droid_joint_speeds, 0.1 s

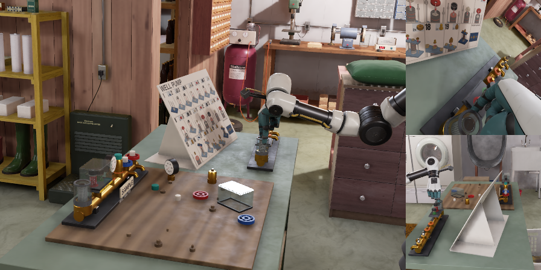R joints 27 25 78 -14 -101 79, 466 -514 988, 1 1 -100, -4 -100 -1, 22, tips 15 21 124, 16 70 125, 7 45 62, -10 43 56, -22 42 51. Torso joints 446. Base. Camera 852 1140 1482, -10 -95 -28, -99 10 4

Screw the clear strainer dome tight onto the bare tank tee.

[0.07, -0.03, -0.10, -0.06, -0.08, 0.15, 0.93, 0.000, 0.000, 0.000, -0.001, 0.014, 0.011, 0.000, 0.000, 0.000, 0.000, 0.000, 0.000, 0.000, 0.000, 0.000, 0.000, 0.000, 0.000, 0.00]
